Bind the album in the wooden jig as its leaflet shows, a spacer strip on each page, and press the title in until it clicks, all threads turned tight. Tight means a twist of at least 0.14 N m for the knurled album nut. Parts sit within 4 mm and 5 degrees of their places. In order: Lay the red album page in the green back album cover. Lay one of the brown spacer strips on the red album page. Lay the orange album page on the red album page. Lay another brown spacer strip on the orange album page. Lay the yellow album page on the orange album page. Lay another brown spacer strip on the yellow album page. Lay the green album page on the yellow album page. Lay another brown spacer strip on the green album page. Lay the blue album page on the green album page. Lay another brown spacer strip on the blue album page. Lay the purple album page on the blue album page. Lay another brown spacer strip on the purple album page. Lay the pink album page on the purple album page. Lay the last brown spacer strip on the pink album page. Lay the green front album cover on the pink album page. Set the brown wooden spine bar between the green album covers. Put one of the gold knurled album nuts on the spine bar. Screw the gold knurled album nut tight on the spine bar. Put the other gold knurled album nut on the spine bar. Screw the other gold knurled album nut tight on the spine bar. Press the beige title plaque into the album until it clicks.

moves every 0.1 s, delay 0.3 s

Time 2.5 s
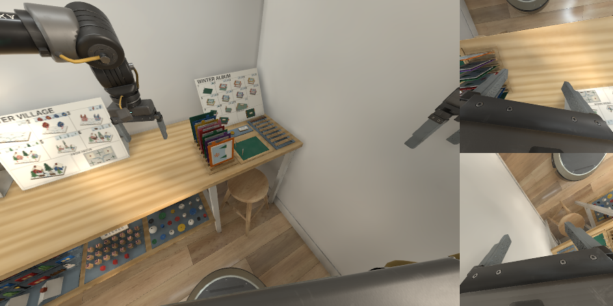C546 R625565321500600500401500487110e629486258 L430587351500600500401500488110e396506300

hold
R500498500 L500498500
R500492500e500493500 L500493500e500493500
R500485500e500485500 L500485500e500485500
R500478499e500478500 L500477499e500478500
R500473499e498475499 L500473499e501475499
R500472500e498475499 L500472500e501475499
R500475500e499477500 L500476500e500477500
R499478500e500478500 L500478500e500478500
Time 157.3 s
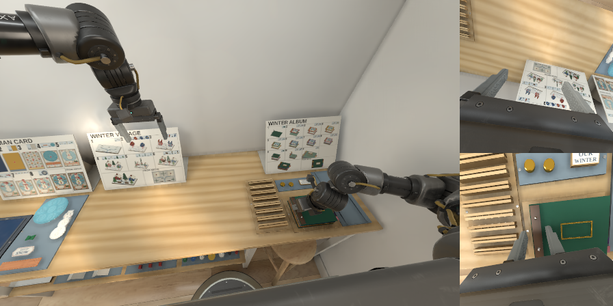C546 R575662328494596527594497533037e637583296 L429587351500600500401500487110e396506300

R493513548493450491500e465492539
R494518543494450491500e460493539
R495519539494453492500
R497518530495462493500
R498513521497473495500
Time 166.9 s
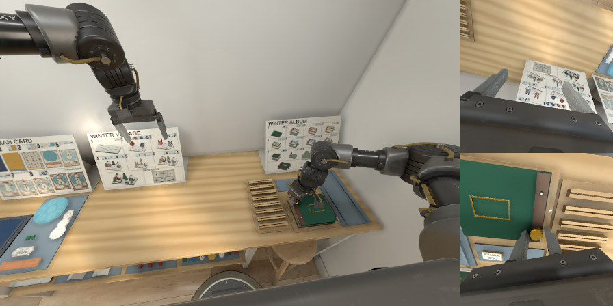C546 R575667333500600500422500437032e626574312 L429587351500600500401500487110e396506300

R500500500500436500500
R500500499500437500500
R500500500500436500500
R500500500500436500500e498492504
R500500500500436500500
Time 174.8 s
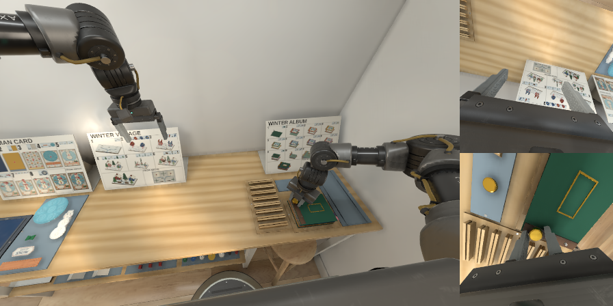C546 R575667333500600500582500443032e625570315 L429587351500600500401500487110e396506300

R500500500500439500500e499495502
R500500499500439500500
R500499500500439500500
R500499500500440500500e498493503
R500500500500440500500
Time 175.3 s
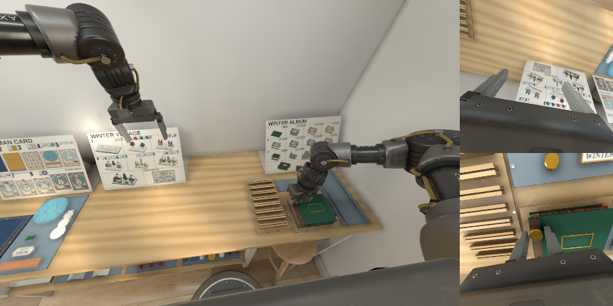C546 R575668333500600500590500543032e624567316 L429587351500600500401500487110e396506300

R500500500500439500500
R500500500500439500500
R500500499500440500500e498492503
R500500499500440500500
R500499500500442500500
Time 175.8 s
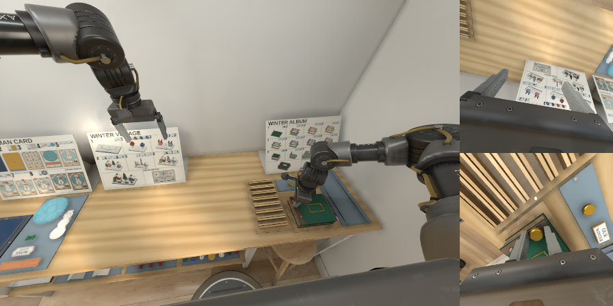C546 R575667333500600500508500600032e623565317 L429587351500600500401500487110e396506300

R500500500499452500500
R500500500500466500489
R500500500500492500500
R500499500500518500500
R500500500500542500500
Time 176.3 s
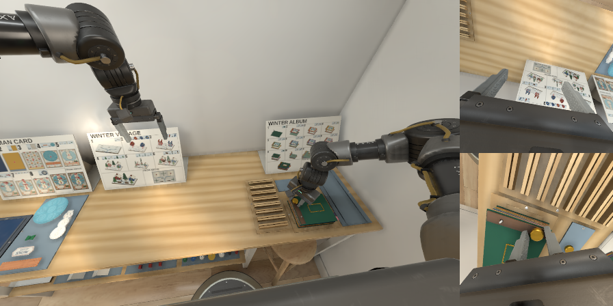C546 R575667333500600500429500570030e622562318 L430587351500600500401500487110e396506300

R500500500500556500500e502504498
R500500500500563500500
R500500500500564500500
R500500500500565500500e504504497
R500500499500566500500
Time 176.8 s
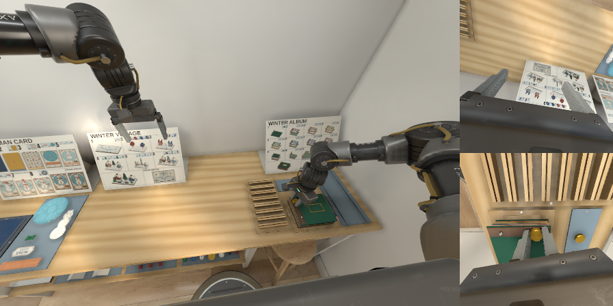C546 R575667333500600500489500599024e623564317 L429587351500600500401500487110e396506300

R500500499500565500500
R500500499500564500500
R500500500500565500500e501505498
R500500500500565500500
R500500500500565500500
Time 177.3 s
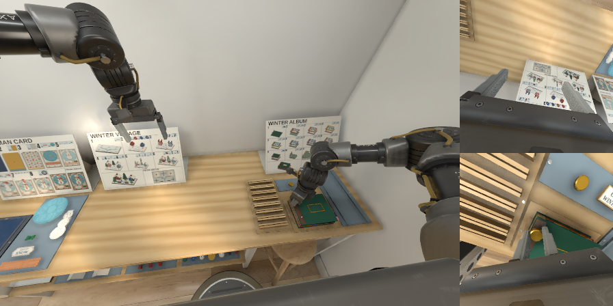C546 R575667333500600500585500553024e624567315 L429587351500600500401500487110e396506300

R500500500500563500500e502503498
R500500500500549500500
R500500500500534500500
R500500500500524500500
R500500500500521500500
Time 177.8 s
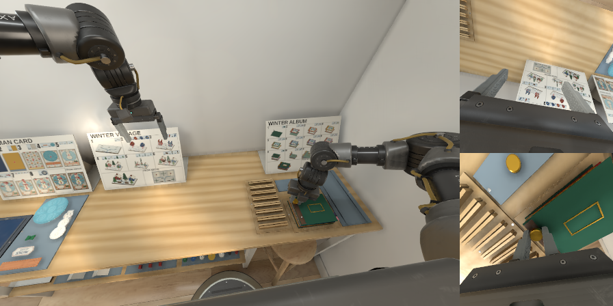C546 R575667333500600500589500454024e625569315 L429587351500600500401500487110e396506300

R500500500500521500500
R500500500500524500500
R500500500500538500500
R500500500500553500500e500503499
R500500500500562500500
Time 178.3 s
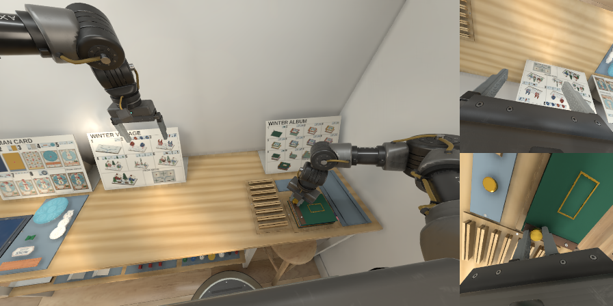C546 R575667333500600500563500422024e625570314 L429587351500600500401500487110e396506300

R500500500500564500500
R500500500500566500500
R500500500500565500500e501504498
R500500500500565500500
R500500500500565500500
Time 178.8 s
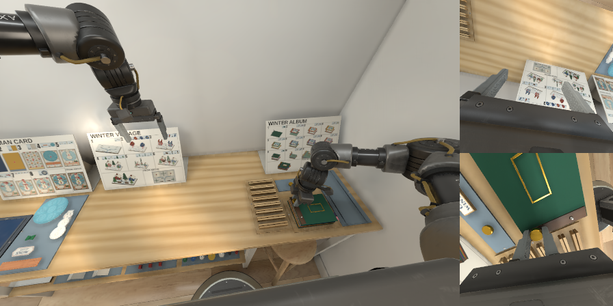C546 R575667333500600500468500405024e626573313 L429587351500600500401500487110e396506300

R500500500500566500500e500503499
R500500500500563500500
R500500500500552500500
R500500500500539500500
R500500500500522500500
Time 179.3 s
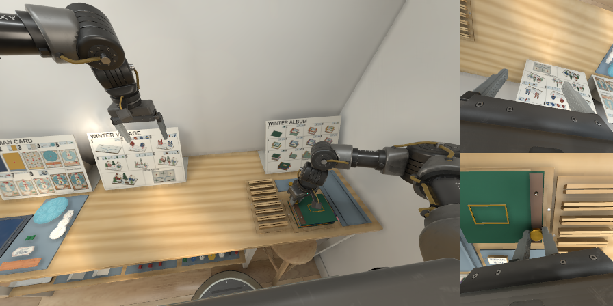C546 R575668333500600500401500488024e626574312 L429587351500600500401500487110e396506300

hold
hold
hold
R500500500500487500508
R500500500500473500500
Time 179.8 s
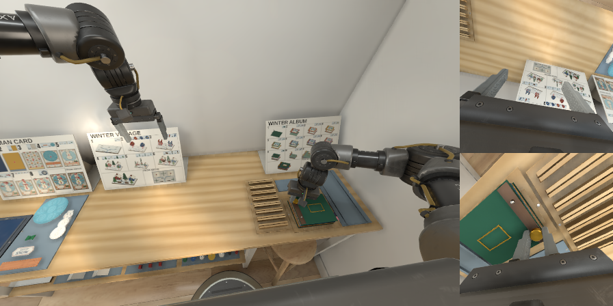C546 R575668333500600500403500524024e626576312 L429587351500600500401500487110e396506300

R500500500500456500500
R500500500500444500500e498495503
R500500499500437500500
R499499500500435500500
R500500499500435500500e499493503
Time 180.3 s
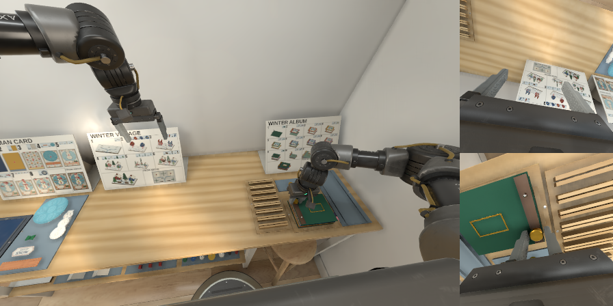C546 R575668333500600500404500471032e626575312 L429587351500600500401500487110e396506300

R500500500500435500500
R500500500500436500500
R500500500500435500500
R500499500501435500500
R500499500501435500500e498493503
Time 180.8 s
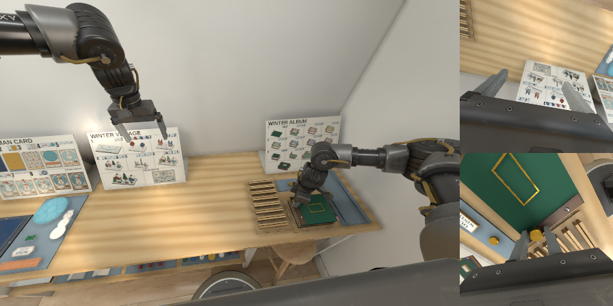C546 R575668333500600500485500401032e626572313 L429587351500600500401500487110e396506300

R500500500500435500500
R500500500500435500500
R500500500500436500500
R500500500500435500500e498494503
R500500500500436500500
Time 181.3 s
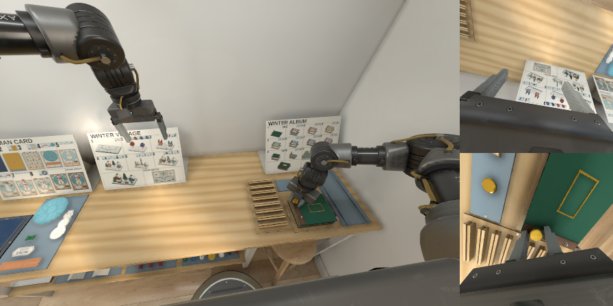C546 R575668333500600500582500443032e625570314 L429587351500600500401500487110e396506300

R500499500500436500500
R500500499500435500500
R500500500500435500500e498493503
R500500500500435500500
R500499500500434500500
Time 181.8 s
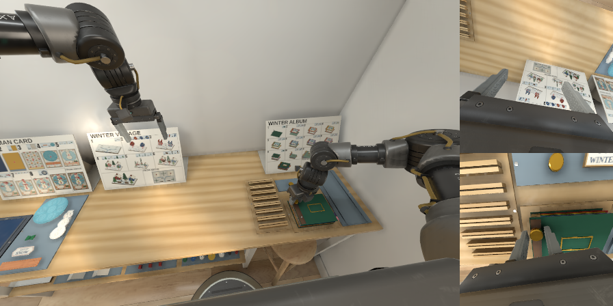C546 R575668333500600500587500550032e624567316 L429587351500600500401500487110e396506300

R500500500500435500500
R500500500500435500500e498493503
R500500500500435500500
R500499500500438500500
R500500499500448500500
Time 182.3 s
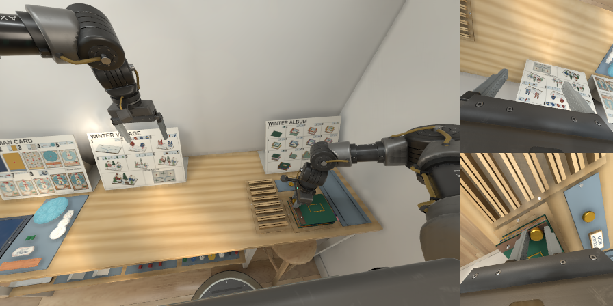C546 R575668333500600500493500600032e623564317 L429587351500600500401500487110e396506300

R499500499500463500489e499495502
R500500500500490500500
R500499500500517500500
R500500500500542500500
R500500500500557500500
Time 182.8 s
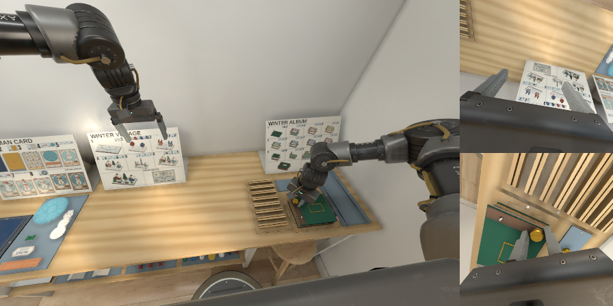C546 R575668333500600500428500570032e622562318 L429587351500600500401500487110e396506300

R500500500500564500500e503503498
R500500500500564501500
R500500500500565500500
R500500500500565500500
R500500499500565500500
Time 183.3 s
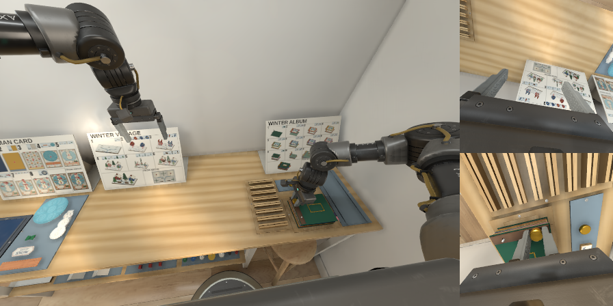C546 R575667333500600500511500599024e623564317 L429587351500600500401500487110e396506300

R500500499500566500500e502503498
R500500499500565500500
R500500500500565500500
R500500500500565500500
R500500500500565500500
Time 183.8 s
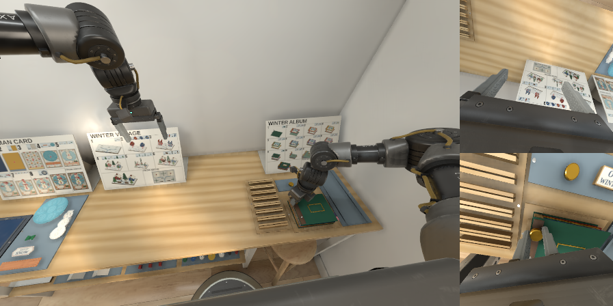C546 R575668333500600500595500532024e624567316 L429587351500600500401500487110e396506300

R500500500500565500500e502503498
R500500500500565500500
R500500500500565500500
R500500500500565500500
R500500500500565500500e501504498
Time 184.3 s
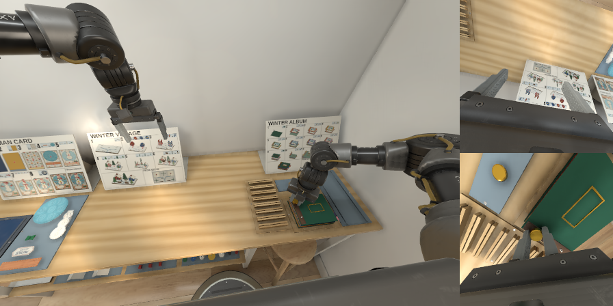C546 R575668333500600500570500429024e625570314 L429587351500600500401500487110e396506300

R499500500500565500500
R499500500500564500500
R499500500500565500500
R500500500500565500500e501504498
R500500500500565500500
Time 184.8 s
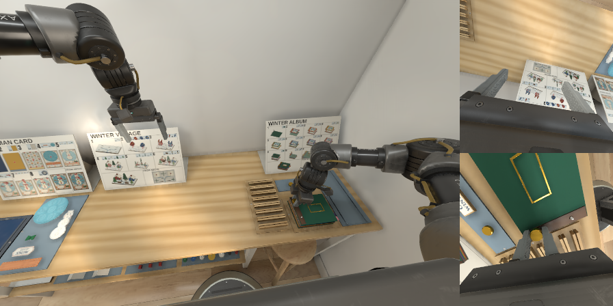C546 R575668333500600500467500406024e626573313 L429587351500600500401500487110e396506300

R500500500500565500500
R500500500500563500500e501504498
R500500500500552500500
R500500500500538500500
R500500500500522500500
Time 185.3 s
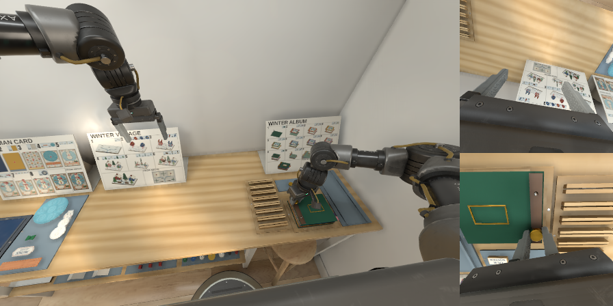C546 R575668333500600500401500489024e626575312 L429587351500600500401500487110e396506300

hold
hold
hold
R500500500500488500508
R500500500500474500500
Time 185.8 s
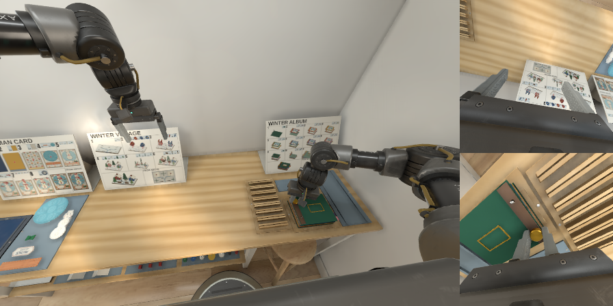C546 R575668333500600500403500525024e626576312 L429587351500600500401500487110e396506300

R500500500500457500500e500495502
R500500499500445500500
R500500499500439500500
R499500500500439500500
R500500500500438500500e498495503
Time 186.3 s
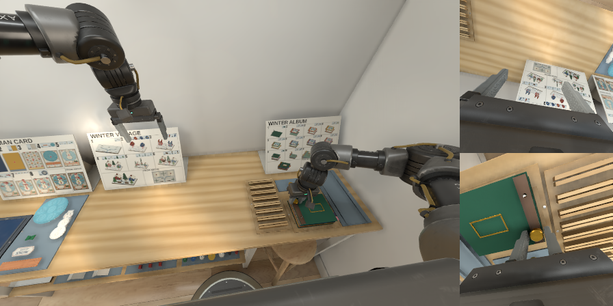C546 R575668333500600500404500472032e626575312 L429587351500600500401500487110e396506300

R500500500500438500500
R500500500500438500500
R500500500500437500500e499493503
R500500500501437500500
R500500500500437500500
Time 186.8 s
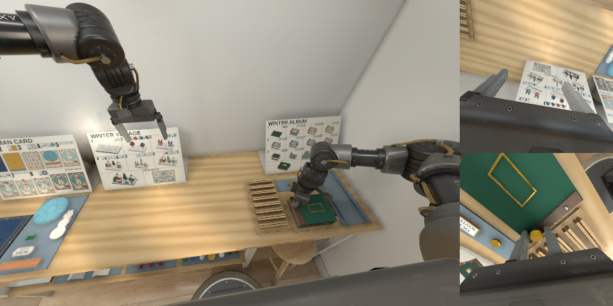C546 R575668333500600500478500403032e626573313 L429587351500600500401500487110e396506300

R500500500500438500500
R500500500500438500500e500494502
R500500500500438500500
R500500500500440500500
R500500500500450500500
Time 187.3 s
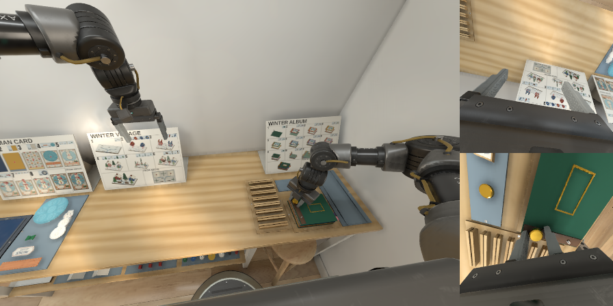C546 R575668333500600500576500435032e625570314 L430587351500600500401500487110e396506300

R500499500500465500489
R500499500500491500500e500497501
R500500500500517500500
R500500499500541500500
R500500499500555500500
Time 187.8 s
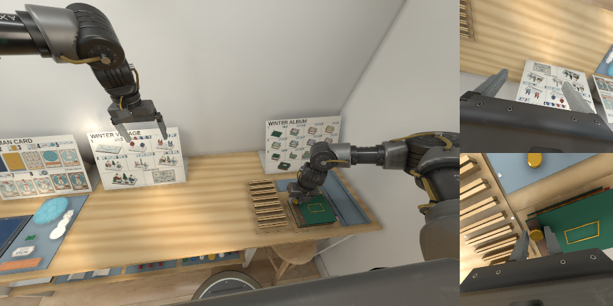C546 R575668333500600500600500499026e625569315 L429587351500600500401500487110e396506300

R500500499500563500500e501504498
R500500500500564500500
R500500500500563500500
R500500500500563500500
R500500500500563500500e501504498
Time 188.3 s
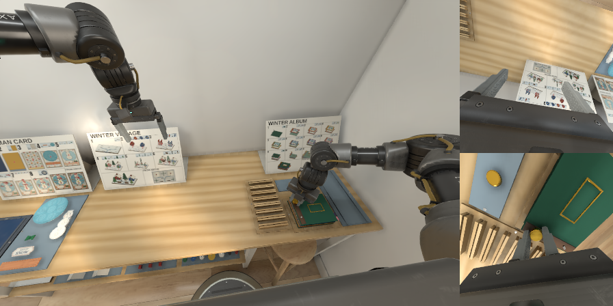C546 R575668333500600500561500421024e625570314 L429587351500600500401500487110e396506300

R500500500500563500500
R500500500500563500500
R500501500500563500500e501504498
R500501500500564500500
R500501500500561500500
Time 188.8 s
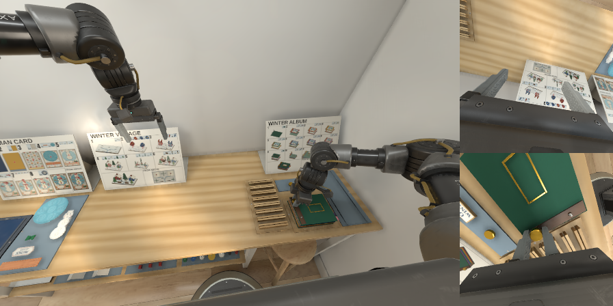C546 R575668333500600500459500409024e626573313 L430587351500600500401500487110e396506300

R500500500500495500500
hold
hold
hold
hold
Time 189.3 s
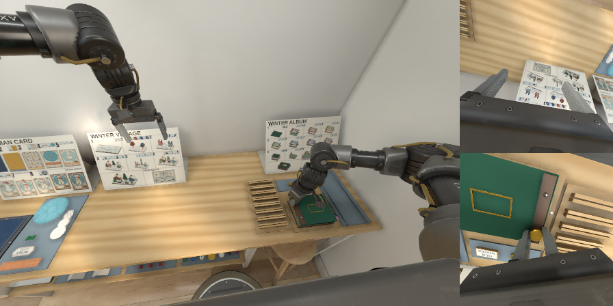C546 R575668333500600500425500434024e626575312 L429587351500600500401500487110e396506300

R500500500500506500490
R500500500500512500500
R500500500500516500500
R500500500500517500500e500497501
R500500500500517500500
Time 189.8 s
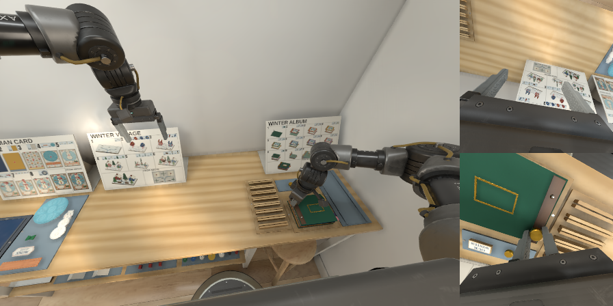C546 R575668333500600500422500438024e626575312 L429587351500600500401500487110e396506300

R500500500500516500500
R500500500500511500500
hold
hold
hold
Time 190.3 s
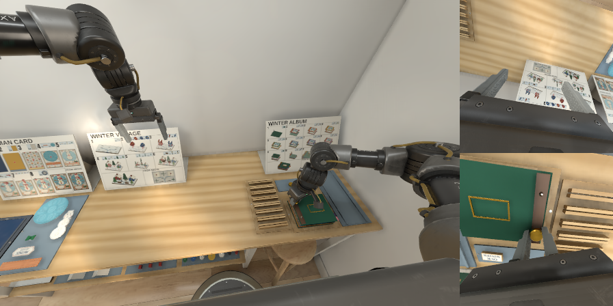C546 R575668333500600500409500458023e626574312 L429588351500600500401500487110e396506300

R500500499500501500514
hold
hold
hold
R500494502500498500500
R499486504500492500500
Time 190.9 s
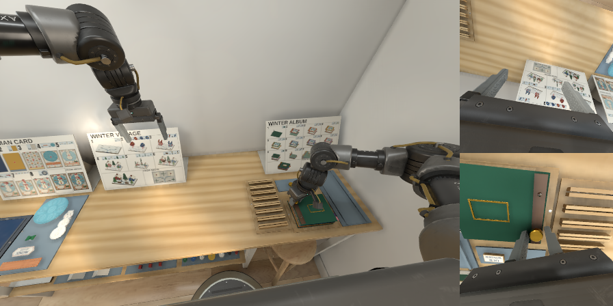C546 R575668333500600500409500460037e626575312 L429588351500600500401500487110e396506300

R500481512500482500500e498481507
R503483524500472500500e495478510
R506491536500462500500e490484512
R508501544500454500500e486492513
R511511546500449500500
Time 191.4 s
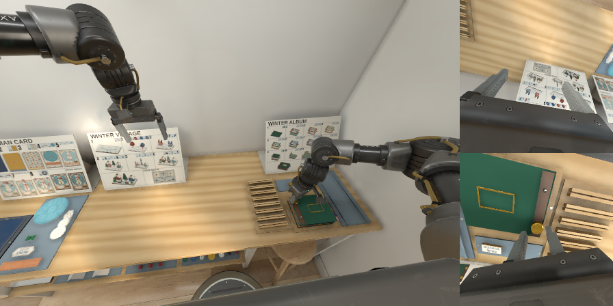C546 R575662338500600500420500440037e625568315 L429587351500600500401500487110e396506300

R511519543500449500500
R510522534501456500500
R508520525501465500500
R506514515501477500500
R504509508501486499500
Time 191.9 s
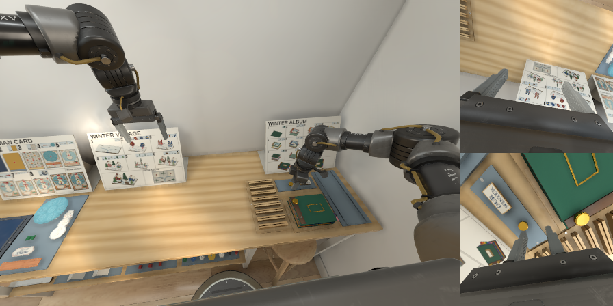C546 R580668358500600499488499401037e617568321 L429587351500600500401500487110e396506300

R502504504501493499500
R501502502500497500500
R500501501500499500500
hold
hold
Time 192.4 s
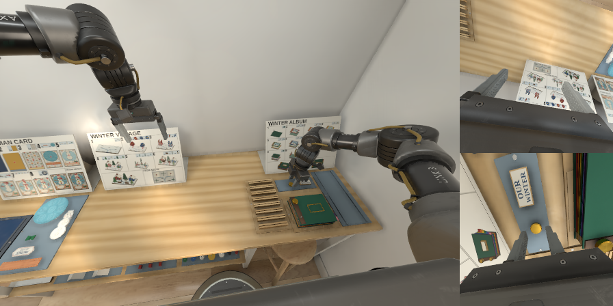C546 R582672363500600500512500401037e614570323 L429587351500600500401500487110e396506300

R500500499
hold
hold
hold
R500507500
R500514500
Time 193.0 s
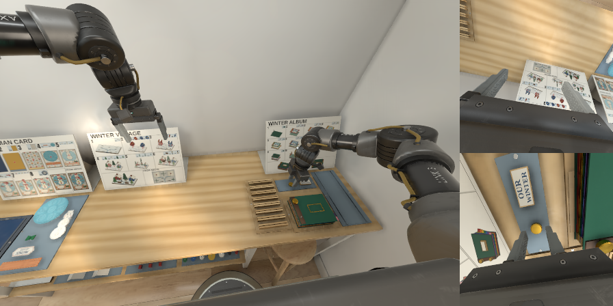C546 R582672363500600500512500401037e613570323 L429587351500600500401500487110e396506300

R500516500
R500511500
R501507499
R500503500501500500463
hold
